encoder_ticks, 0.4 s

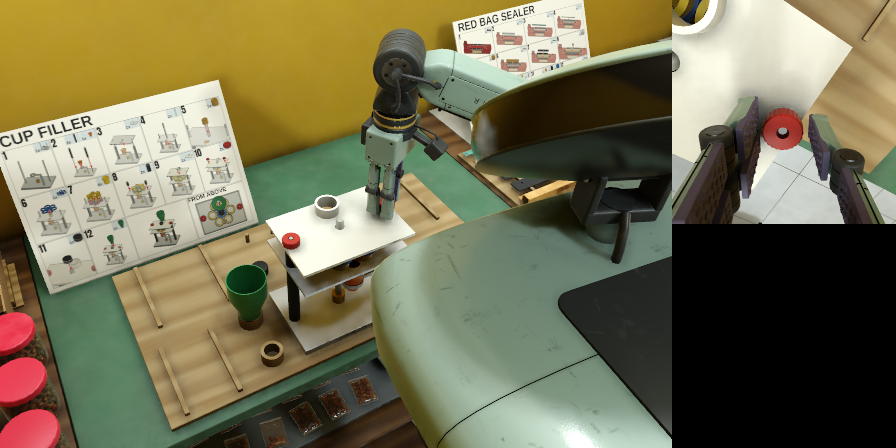R joints 69 106 -61 118 -61 107 -160, 586 -40 225, 0 0 -100, 61 -79 0, 35. Torso joints 618. Base. Camera -91 338 864, 68 -29 -67, -38 -93 2
2838,3254,1356,3390,1353,3260,223,35,618,0,0,2048

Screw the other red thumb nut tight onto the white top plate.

2838,3253,1357,3389,1353,3261,220,21,618,0,0,2048
